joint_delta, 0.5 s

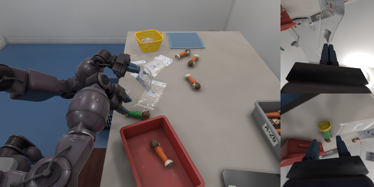R joints 136 18 -76 78 -128 86 -81, 768 233 73, 54 9 -84, 11 98 17, 50. L joints 61 45 26 117 -132 56 152, 815 373 166, 95 -28 -15, 31 84 43, 2. Torso joints 9. Camera 856 -270 655, -3 71 -71, 100 3 -2

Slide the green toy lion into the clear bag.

R498499498499499495496500 L500500500500501500500498
